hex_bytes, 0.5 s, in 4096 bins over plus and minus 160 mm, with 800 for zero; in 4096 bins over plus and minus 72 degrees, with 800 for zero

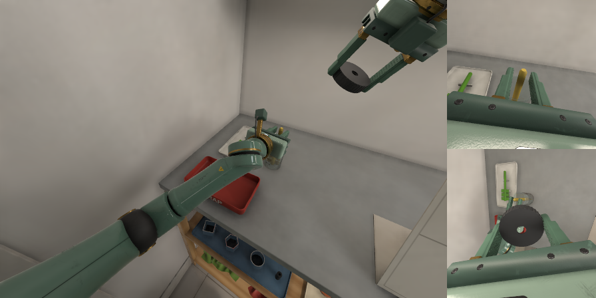R 264 103 358, -24 89 38, 90 35 -25, 69. L 182 298 443, 63 17 75, 77 0 -64, 29. Base. Camera 449, 0 64 77, 100 0 0

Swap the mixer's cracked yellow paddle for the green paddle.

80080080080080080075C8D080A7D8800800800FFB800800800
